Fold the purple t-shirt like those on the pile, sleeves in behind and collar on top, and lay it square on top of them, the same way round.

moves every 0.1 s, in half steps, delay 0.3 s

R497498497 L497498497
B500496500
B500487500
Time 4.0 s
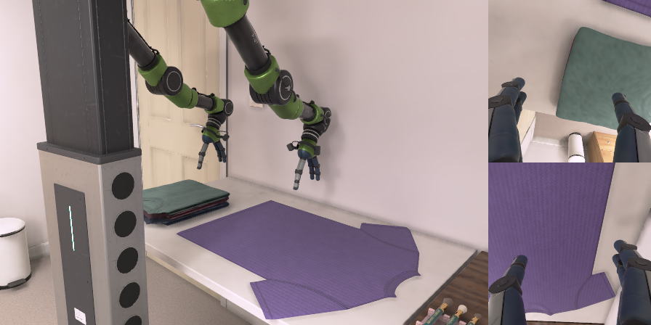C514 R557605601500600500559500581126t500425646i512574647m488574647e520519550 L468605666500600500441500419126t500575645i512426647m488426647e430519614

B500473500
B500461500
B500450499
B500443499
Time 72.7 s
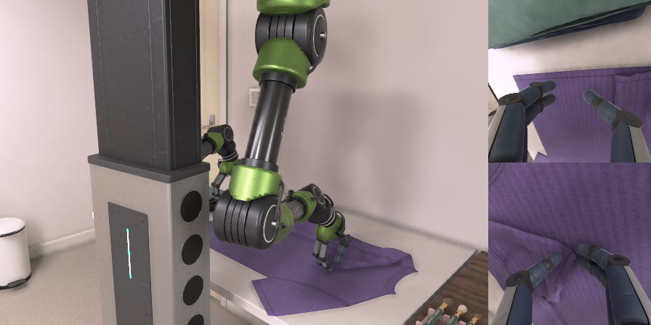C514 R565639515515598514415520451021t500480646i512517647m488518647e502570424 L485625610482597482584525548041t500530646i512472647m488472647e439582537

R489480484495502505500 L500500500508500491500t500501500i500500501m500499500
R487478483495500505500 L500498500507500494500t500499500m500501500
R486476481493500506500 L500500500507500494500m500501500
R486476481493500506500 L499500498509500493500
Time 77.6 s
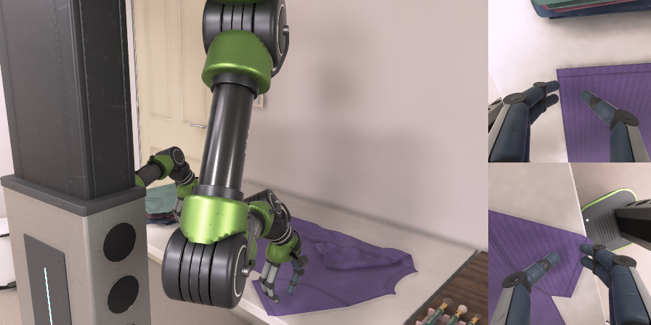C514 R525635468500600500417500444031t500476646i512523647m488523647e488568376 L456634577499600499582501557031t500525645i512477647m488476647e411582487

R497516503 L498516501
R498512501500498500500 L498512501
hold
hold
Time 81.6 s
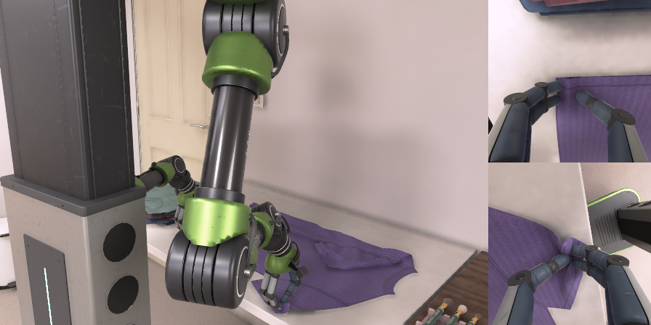C514 R524642470499600499419499441000t500494638i512508642m488509642e489569378 L456642579500600499580501560018t500516643i512481645m488482645e411582489

R505504505t500502500i500495499m500496499 L505502505t500491497i500509498m500509498
R505504505t500505498i500493498m500493498 L505504505t500487494i500512495m500512495
R507504504t500505498 L505506505i500513495m500513495
R507504504t500512494i500488495m500488495 L507506504t500485493i500514494m500514494
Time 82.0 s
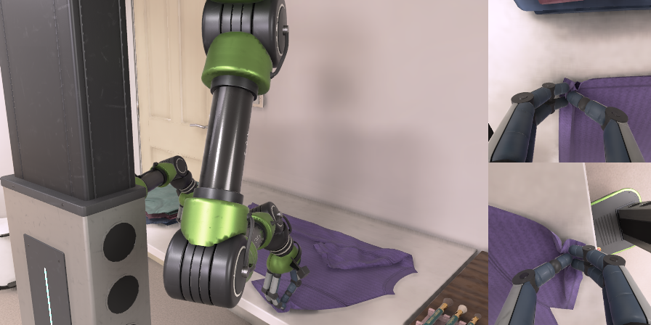C514 R525643470499600499419499441000t500495640i512507643m488509643e488570379 L457643580499600499580501560000t500505639i512491643m488492643e412582490

R507504504t500514493i500486494m500486494 L507504504t500485492
Rt500515492i500485493m500485493 L505504505i500515494m500515494
L503504503500498500500
R502504499t500515491m500485493 Li500515493
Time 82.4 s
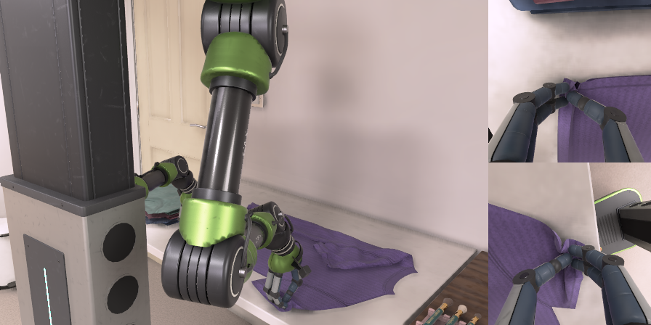C514 R526642471499600500419499441000t500495640i512506644m488508644e487570380 L458643581499600499580501560000t500504640i512491644m488492643e412582491

Lt500484491i500515493
hold
R500506500
Lm500516493
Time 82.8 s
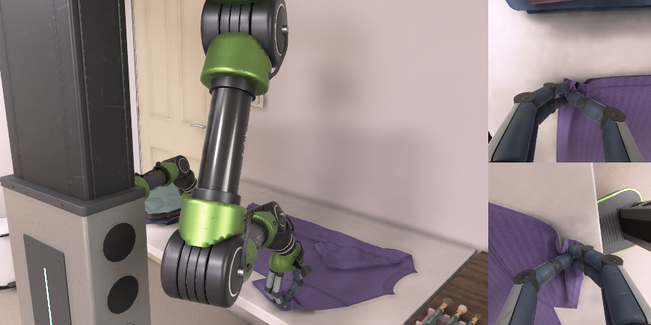C514 R527643472499600500419499441000t500496640i512506644m488508644e487571381 L459642581499600499580501561000t500504640i512492644m488492644e413582492

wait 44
R500492500 L502502499
R502478499 L502496499
R503464503 L502492499
R505454505498500501500 L501488502
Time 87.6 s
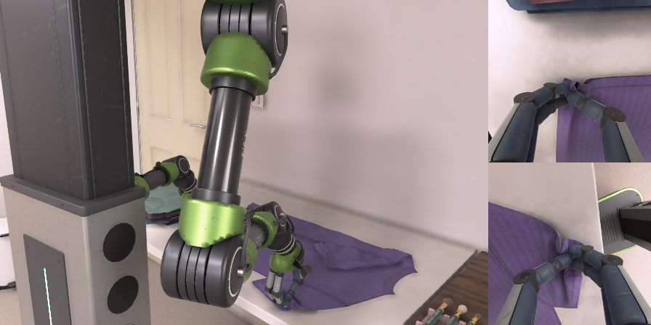C514 R527643472499600500419499441000t500496640i512505643m488507643e487571381 L459642581499600499580501561000t500504640i512492644m488492644e413582492

R507450509 L501484502499500502500i500515493
R512448511497500503500 L503482503497500505500
R515446515497500503500i500486493 L505482503495500505500
R520444519495500504500 L505482505493500506500
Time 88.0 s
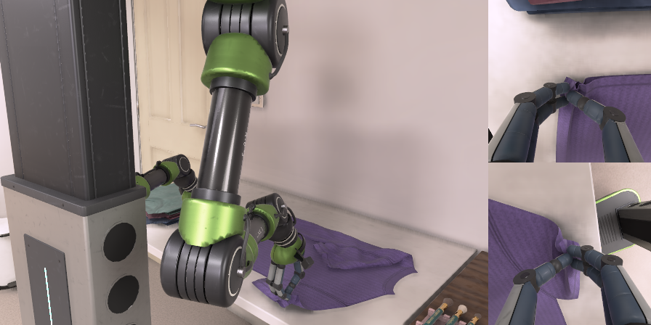C514 R528637473499600499419499441000t500496640i512505643m488507644e487571381 L459641582499600499580501561000t500504640i512492644m488493644e413582492

R524444524495500504500m500485493 L507480509493500506500
R527444530495502504500 L509480510493500506500
R533446534495502505500 L509482510491500507500
R536446540495502505500 L512482511491500507500
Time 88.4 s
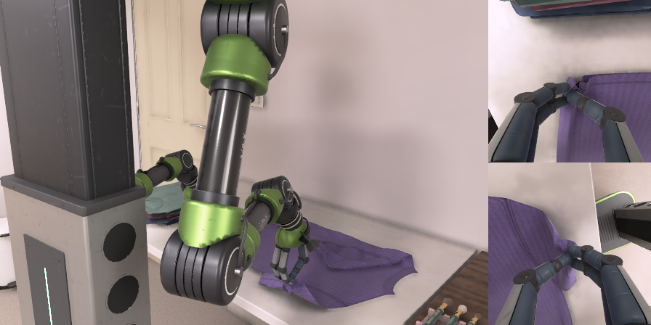C514 R530628475497600497419496441000t500496640i512505643m488507644e486573385 L460638582496600496579505560000t500504640i512492644m488493644e414582494

R542448544493500506500 L512482511492500509500
R547450547493500506500 L515482515492500509500
R550454552493500506500 L516484514490500509500
R553458556493502506500 L517484516490500509500
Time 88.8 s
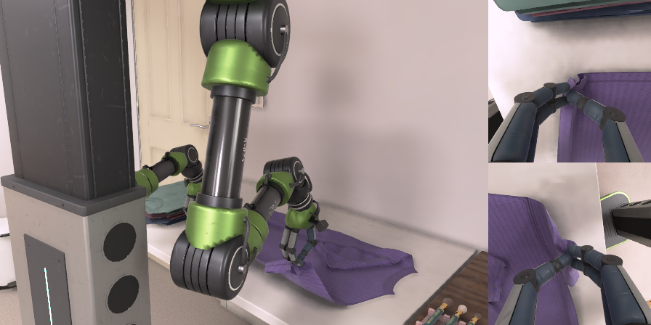C514 R536619481494600494419492442000t500496640i512505643m488507644e488577396 L462635584492599492579511560000t500504640i512492644m488493644e416581499

R558464558493502506500 L515486517490500509500
R559470562493502506500 L518486518490500509500
R562476564493502506500 L518488518491500511500
R564480565493502504500 L520490519491500511500
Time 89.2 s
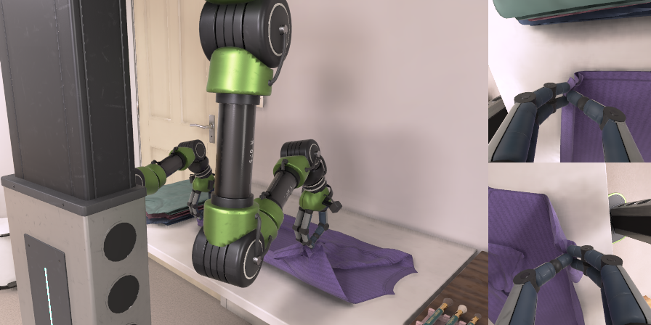C514 R545611490491599490419487443000t500496640i512505643m488507644e494581412 L464633587487598486578519559000t500504640i512492644m488493644e420580506

R565488567493500506500 L519494517491500511500
R565494567493500506500t500516492 L518496520490500509500
R562502565493500506500 L518498520490500509500
R562508564493502506500 L518498520490500509500
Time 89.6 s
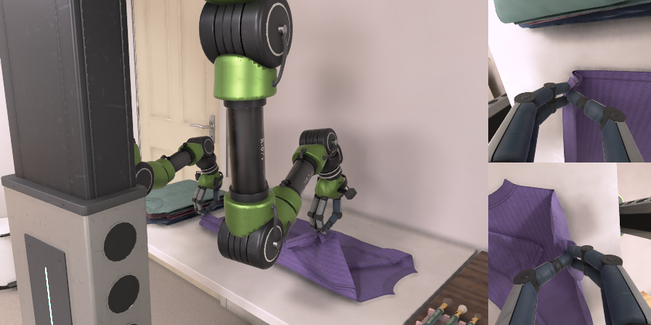C514 R554608500487598487419482444000t500496640i512505643m488507644e504582429 L467631589481596481577526558000t500504640i512492644m488493644e424578513

R559516562495502505500t500516491i500485493m500484492 L518502518490500509500
R558522558495502504500 L517504516490500509500
R553528556495502504500 L516506514490500509500
R550532552495502504500m500483492 L515506515490500509500
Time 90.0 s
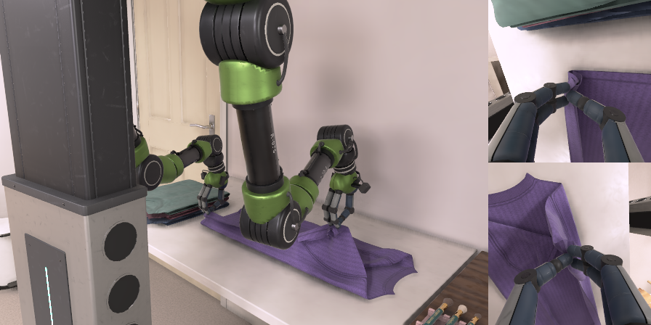C514 R565608511483597482420476446000t500496641i512505644m488508644e514579444 L470631593476594476575534556000t500504640i512492644m488493644e429575521

R547536547495502505500 L514508513492500509500
R543540542495500505500 L512510511492500509500
R538544537495500504500i500485492 L511512509494500508500
R532546532497500503500 L509512510494500508500
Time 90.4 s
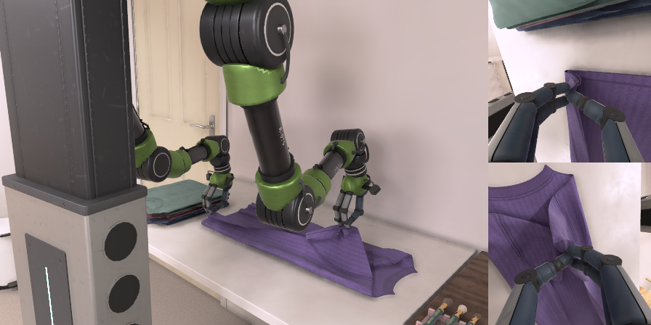C514 R575612521480596479420471447000t500496641i512505644m488508644e523574455 L473632596470591470573542554000t500504640i512492644m488493644e434571528

R527548528497502503500 L509512508493500506500
R524548524 L506512507493500506500
R518548520499500502500 L505512505495500504500
R515548515498500501500 L505514503495502504500
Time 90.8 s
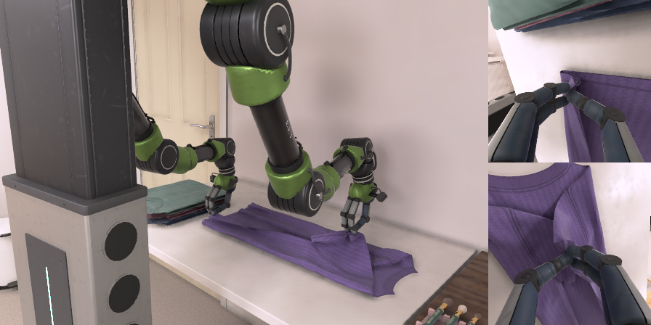C514 R582621528476594475421466449000t500496641i512505644m488508645e529569463 L475635598465587466571548552000t500504640i512492644m488493644e438566533

R511546509498500501500 L502514501497502503500
R508546506498500501500 L502512501497500503500
R505544505 L500512500
R502538501 L500510500
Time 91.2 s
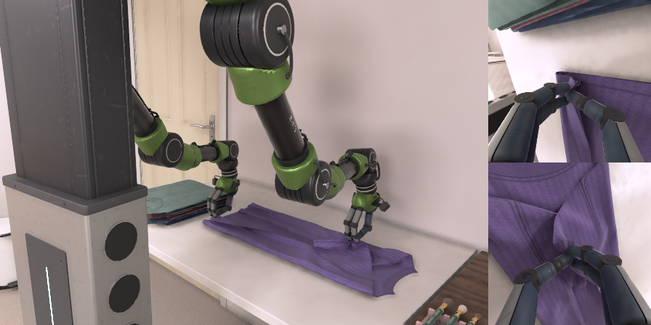C514 R586629532474593473421464450000t500496641i512505644m488508645e534564468 L477637599463585463569552549000t500504640i512492644m488493644e441563538

R500526500500500500500 L498506499
hold
hold
hold
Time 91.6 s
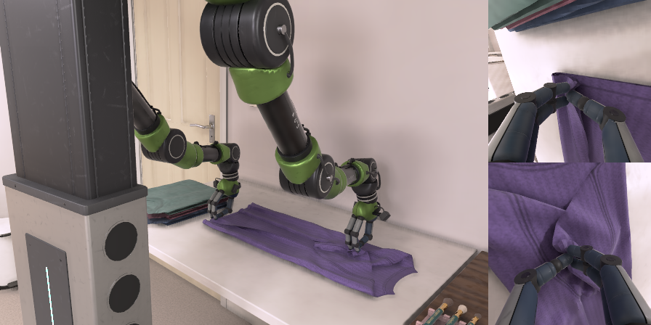C514 R587637533474593473422463450000t500496641i512505644m488508645e536561471 L477639599462584461569554549000t500504640i512492644m488493644e443560540

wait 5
R496498495500502500500 L497498497500502500500
R491498490500504500500 L496498493498504501500
R491496490
R491496490 L496498493498504499500t500486493i500514494m500514494
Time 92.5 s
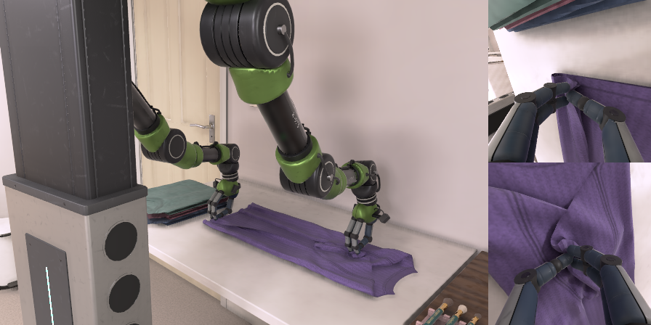C514 R587638533474593473422463450000t500496641i512505644m488508645e536561471 L477640599462584462569554549000t500504640i512492644m488493644e443560540

Rt500511495i500490496m500488495 L496496495501502498500t500491496i500509496m500509496
R496496495502502499500t500497501i500502500m500500499 L497496497t500494498i500507497m500507497
R499494498t500487504i500511502m500508501 L498494499505500495500t500498500i500503499m500503499
R500494500503500497500t500487505i500511503m500508502 L500494500507500494500t500506503i500497501m500496501
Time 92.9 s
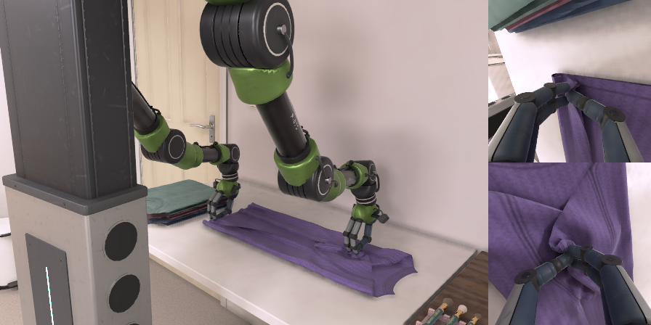C514 R586638532473593473421463452000t500496641i512505644m488508645e535562470 L476640599461584462570554547000t500504641i512492644m488493644e442560540

R502494501503500497500t500482504i500516502m500514502 L500494500510500491500t500517504i500488502m500487502
R502494501505500496500t500493502i500507501m500507501 L502494501511500488500t500512504i500492502m500491502
R503492503505500496500t500493500i500508500m500508500 L502494501513500488500t500515502i500488501m500487501
R503492503505500495500i500504500 L502494501513500488500t500508501m500492500
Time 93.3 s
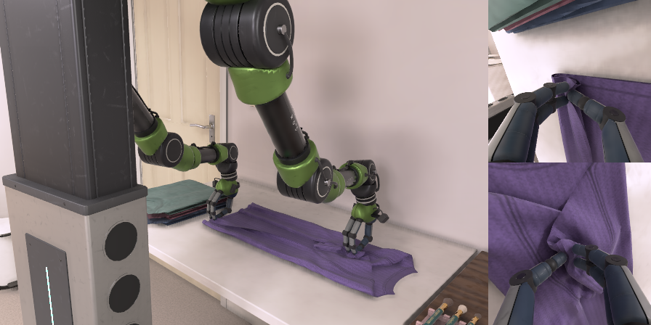C514 R585637532474593474420464452012t500485645i512514646m488514646e535563469 L476639599464586464571551548000t500507643i512490645m488491645e441563538

R505494503505500495500 L502496501513500488500
R505494505506500492500 L502496501511500488500t500502500
R505494505508500491500 L500498500511500488500
R505494505508500491500 L502498501511500488500
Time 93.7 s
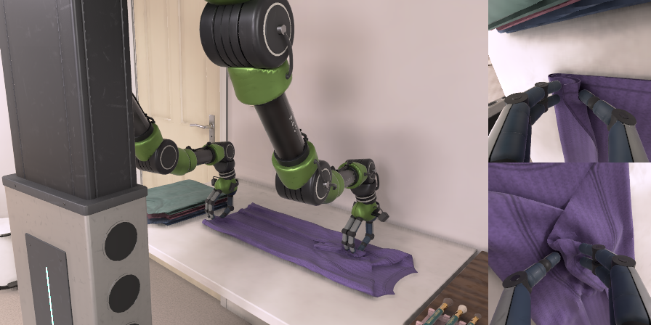C514 R586636532476594477419467451028t500477646i512522647m488522646e534564468 L477638599469590470574543551027t500523646i512479647m488479647e438566533

R503496503507500494500 L500498500510500491500
hold
hold
hold
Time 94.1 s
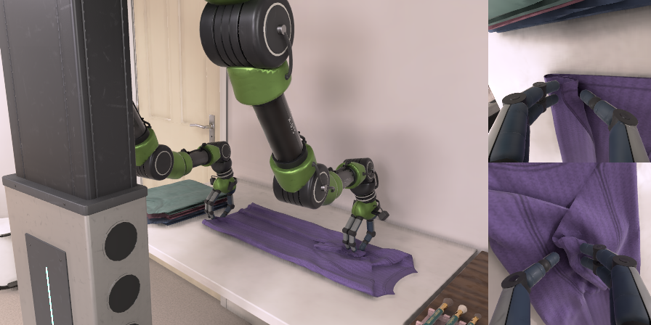C514 R588635534481596481418473449031t500476645i512523647m488524646e532566466 L478638600476594477577533554031t500525646i512477647m488476647e435570529

L499500498
hold
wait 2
L499498496
hold
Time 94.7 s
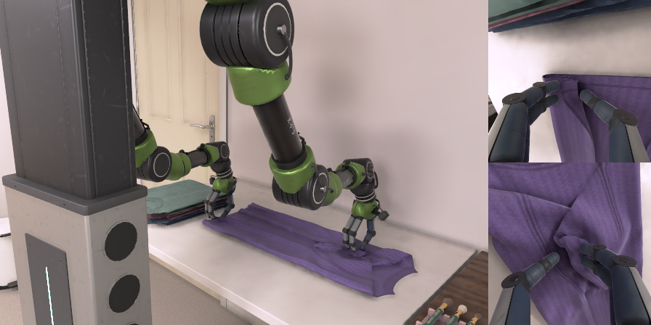C514 R588636534482597482418475449031t500476645i512523647m488524646e532566466 L478638600477595478578531555031t500525646i512477647m488476647e434571528

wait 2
R496502495510500491500 L500498500509500489500
R491504492518502482500 L502498501521502477500
R488504489523502477500 L502498501527502471500
R491500490523502477500 L505496503529502471500
R494500493519502480500 L505498505524500474500
R497502497518502482500 L509498508521500477500
